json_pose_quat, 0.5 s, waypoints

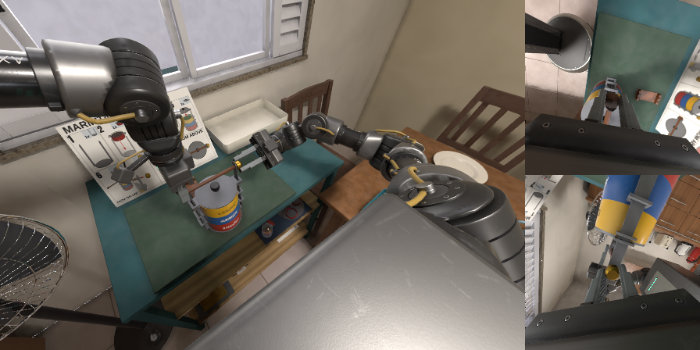R 468 -210 214, -7 100 0, -84 -6 -54, 24. L 457 -37 221, -1 7 -100, 100 7 -1, 24. Base. Camera 114 -44 620, 53 -37 -76, -57 -82 0
{"right": {"position": [0.468, -0.210, 0.214], "rotation": [0.608, -0.630, 0.319, 0.362], "gripper": 0.024}, "left": {"position": [0.457, -0.037, 0.221], "rotation": [0.028, -0.683, -0.730, -0.023], "gripper": 0.024}, "base": [0.000, 0.000, 0.000]}

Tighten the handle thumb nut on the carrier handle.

{"right": {"position": [0.468, -0.211, 0.214], "rotation": [0.344, -0.386, 0.592, 0.618], "gripper": 0.021}, "left": {"position": [0.457, -0.037, 0.222], "gripper": 0.000}}
